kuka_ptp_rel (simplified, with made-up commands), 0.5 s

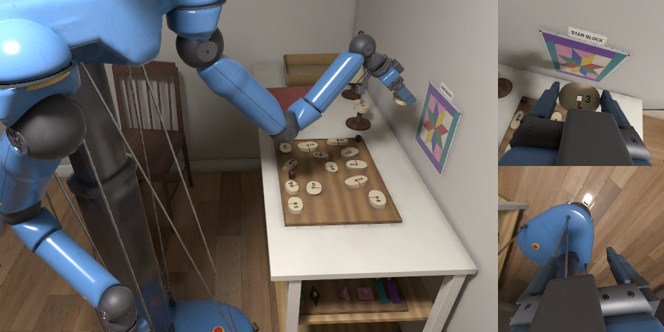R joints 2 -48 108 0 -60 14, 92 -216 692, 0 0 -100, -27 -96 0, 94. L joints 52 33 102 12 -92 -12, 507 680 1136, 58 41 -71, 57 -82 0, 79. Torso joints 712. Base. Camera 638 -542 1683, -40 71 -58, 88 48 -3

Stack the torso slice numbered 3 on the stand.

R: PTP_REL {A1 2.16, A2 0.03, A3 -0.03, A4 0.04, A5 -0.02, A6 -2.18}
L: PTP_REL {A1 -0.07, A2 -0.02, A3 0.09, A4 -0.07, A5 -0.05, A6 0.04}
L: GRIP(77.1)
SET_base({forward -45.3, left 81.6, turn_left 0.00})
